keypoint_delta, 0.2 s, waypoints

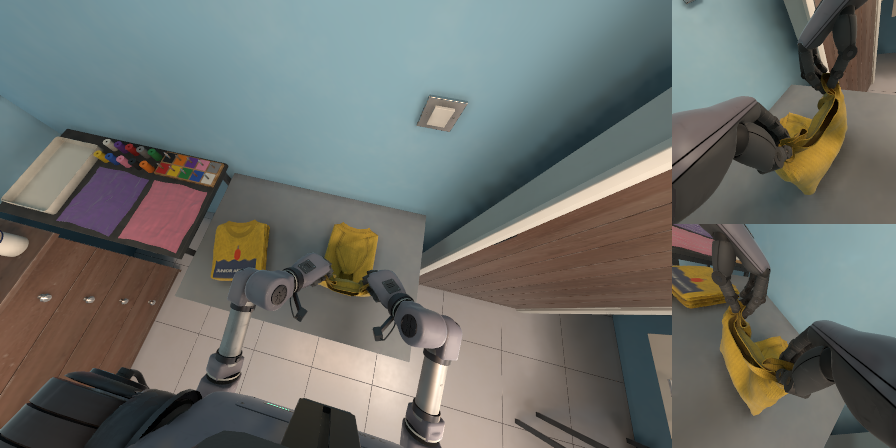R 101 698 63, -14 99 0, -32 -5 95, 0, tips 17 48 120, 22 61 126, 5 61 126, -11 53 122, -30 54 109. L -40 699 96, 13 99 -6, -70 5 -71, 0, tips 16 -46 121, 22 -60 126, 5 -58 126, -11 -51 121, -29 -52 110. Base. Camera 915, 0 93 36, 100 0 0

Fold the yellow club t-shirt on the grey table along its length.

R504496516t503526485i498477490m500486494r500501500l500500500 L503495517500500500500500500t504471483i498524489m500512494r500500500l500500500 B500500500
